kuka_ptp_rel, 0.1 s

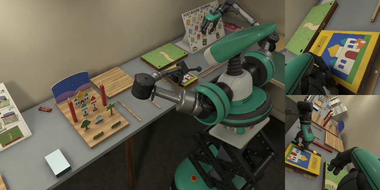R joints 120 77 -74 93 137 -87 -48, 482 -290 259, 5 24 -97, 23 94 25, 36, tips 15 22 125, 23 73 125, 6 72 125, -10 40 66, -21 39 59. L joints 127 42 -109 134 63 -58 66, 429 8 31, 0 1 -100, -81 59 1, 9, tips 18 -29 106, 18 -63 107, 7 -43 72, -10 -40 64, -21 -39 58. Torso joints 128. Base. Camera -288 914 992, 56 -47 -68, -65 -76 0

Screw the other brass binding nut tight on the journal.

R: GRIP(36.2)
L: PTP_REL {A1 -0.55, A2 0.80, A3 0.08, A4 -2.35, A5 8.09, A6 3.44, A7 -15.24}
L: GRIP(0.0)
L: SET_thumb({thumb_x -0.1, thumb_y -1.5, thumb_z 0.4})
L: SET_middle({middle_x 0.0, middle_y -0.1, middle_z -2.3})
L: SET_ring({ring_x 0.0, ring_y 0.0, ring_z -1.2})
L: SET_little({little_x 0.0, little_y -1.1, little_z -1.8})
